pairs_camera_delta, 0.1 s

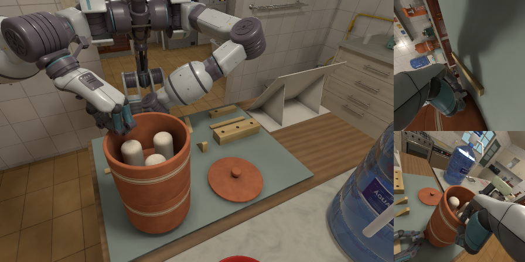R -206 4 548, -2 77 64, 91 28 -31, 0, tips 24 48 132, 27 71 135, 9 54 84. L -183 122 773, 44 79 -42, 90 -34 28, 11, tips 21 -40 153, 30 -70 154, 5 -73 154. Base. Camera 656, 2 -77 -64

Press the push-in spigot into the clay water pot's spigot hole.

R: position x=+0 y=+1 z=+1 rotation rx=+0.0 ry=-0.1 rz=-0.1 thumb thumb_x=+2 thumb_y=+14 thumb_z=-9 index index_x=+3 index_y=-15 index_z=-8 middle middle_x=+0 middle_y=+0 middle_z=-3 | L: position x=+2 y=+2 z=-3 rotation rx=+0.0 ry=+0.0 rz=+0.0 grip=-11 thumb thumb_x=+1 thumb_y=-23 thumb_z=-8 index index_x=-1 index_y=+12 index_z=-5 middle middle_x=+1 middle_y=+13 middle_z=-7 | base forward=+0 left=+0 turn_left=+0.0
